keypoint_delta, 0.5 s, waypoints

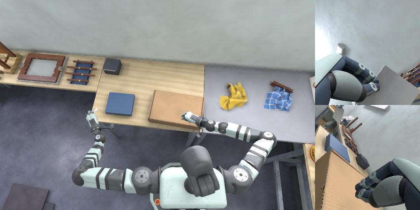R 118 1232 416, -41 87 27, -72 -49 49, 0, tips 13 34 104, 20 41 105, 5 40 105, -9 35 50. L -478 1186 442, -37 66 65, 33 75 -57, 0, tips 14 -36 104, 19 -44 105, 5 -42 104, -8 -37 47. Base. Camera 1397, -4 92 38, 100 4 0

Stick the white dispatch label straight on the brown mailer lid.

R500500500500500501499500501t500503499i500499500m500499499r500500500 L500500500499501501499501501t499476487i497514493m499511493r500500500 B513410581
